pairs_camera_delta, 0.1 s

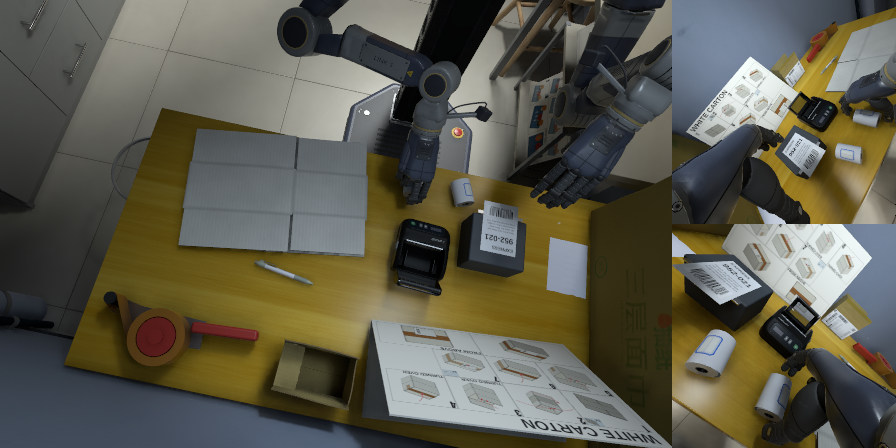R 181 -100 940, -7 29 96, -14 95 -29, 78, tips 15 0 124, 23 93 125, 6 93 125, -10 41 66, -22 39 59. L 409 -98 776, -7 29 95, 60 -75 28, 96, tips 15 12 123, 21 -106 124, 4 -106 125, -13 -107 122, -28 -104 102. Base. Camera 1645, 7 -29 -95

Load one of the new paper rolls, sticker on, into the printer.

R: position x=+0 y=+0 z=+0 grip=-12 thumb thumb_x=+0 thumb_y=+6 thumb_z=+0 index index_x=+0 index_y=-7 index_z=+0 middle middle_x=+0 middle_y=-5 middle_z=+0 ring ring_x=+0 ring_y=+0 ring_z=-1 little little_x=+0 little_y=+0 little_z=+0 | L: position x=+0 y=+0 z=+0 | base forward=+0 left=+0 turn_left=+0.0
